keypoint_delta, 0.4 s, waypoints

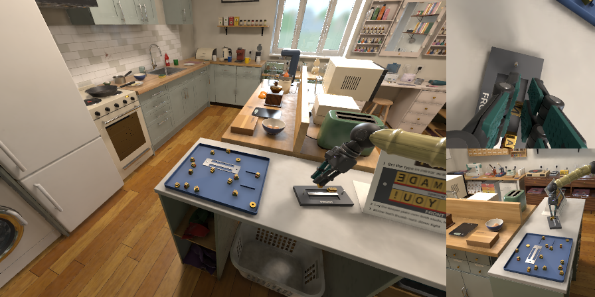R 401 524 509, -37 93 2, 7 0 100, 13. Base. Camera 1506, 0 59 81, 100 0 0

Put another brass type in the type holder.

R532511509505500501501500490 B500500500
